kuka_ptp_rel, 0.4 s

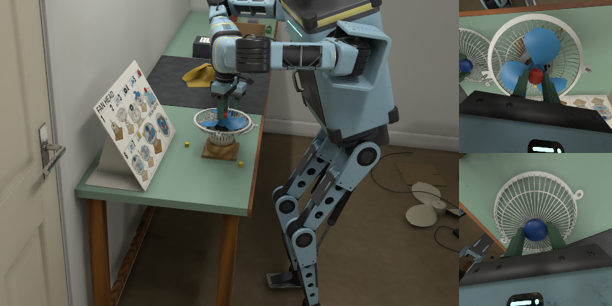R joints 107 39 -120 130 -113 68 -142, 316 -163 54, 0 -1 -100, 85 -53 0, 45. L joints 118 20 -110 114 -90 71 -120, 381 48 148, 0 0 -100, 55 83 0, 27. Torso joints 462. Base. Camera 733 1821 991, -19 -86 -48, -98 18 6

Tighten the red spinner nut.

R: PTP_REL {A1 -0.35, A2 -0.07, A3 -0.16, A4 -0.26, A5 -0.15, A6 -0.21, A7 -0.08}
R: GRIP(35.1)
L: PTP_REL {A1 0.35, A2 -0.75, A3 -0.90, A4 -0.29, A5 0.16, A6 -0.40, A7 -6.14}
L: GRIP(0.9)
SET_torso({t1 1.5})
